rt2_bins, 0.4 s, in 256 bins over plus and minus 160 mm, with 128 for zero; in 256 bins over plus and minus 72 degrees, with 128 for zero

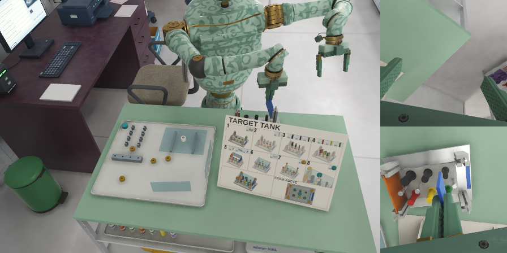R 469 79 195, -1 -1 -100, 17 99 -1, 3. L 428 378 231, 38 0 -92, 0 100 0, 110. Base. Camera 1342 -380 1056, -68 9 -73, 21 97 -8

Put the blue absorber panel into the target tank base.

0 136 156 108 128 128 122 255 128 128 128 128 128 128 0 128 128 128
